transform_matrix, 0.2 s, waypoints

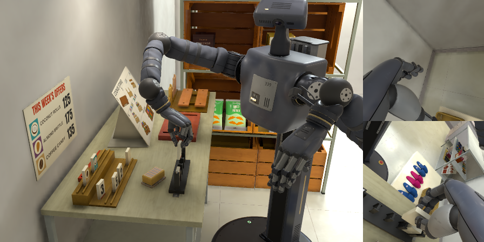R 464 -45 149, 10 12 -99, -76 65 0, 7, tips 15 37 123, 24 58 125, 6 58 125, -10 43 56, -22 42 51. L 453 427 267, 0 0 -100, -100 0 0, 96, tips 15 12 123, 21 -106 124, 4 -106 125, -13 -107 122, -28 -104 102. Camera 1085 906 752, -50 -76 -41, -83 55 0
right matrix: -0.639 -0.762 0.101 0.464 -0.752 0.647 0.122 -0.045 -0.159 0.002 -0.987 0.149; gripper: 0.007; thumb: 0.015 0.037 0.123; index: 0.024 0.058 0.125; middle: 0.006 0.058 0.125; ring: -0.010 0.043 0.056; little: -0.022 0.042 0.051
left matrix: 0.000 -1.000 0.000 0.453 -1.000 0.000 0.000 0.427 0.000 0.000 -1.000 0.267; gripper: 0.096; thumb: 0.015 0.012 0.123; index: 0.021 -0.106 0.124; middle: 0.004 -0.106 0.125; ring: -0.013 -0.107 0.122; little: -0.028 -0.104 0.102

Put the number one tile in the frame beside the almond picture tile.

right matrix: -0.633 -0.768 0.095 0.464 -0.757 0.641 0.131 -0.045 -0.162 0.011 -0.987 0.146; gripper: 0.000; thumb: 0.016 0.048 0.120; index: 0.023 0.053 0.123; middle: 0.006 0.052 0.122; ring: -0.010 0.043 0.055; little: -0.021 0.041 0.051
left matrix: 0.001 -1.000 0.000 0.453 -1.000 -0.001 0.000 0.428 0.000 0.000 -1.000 0.267
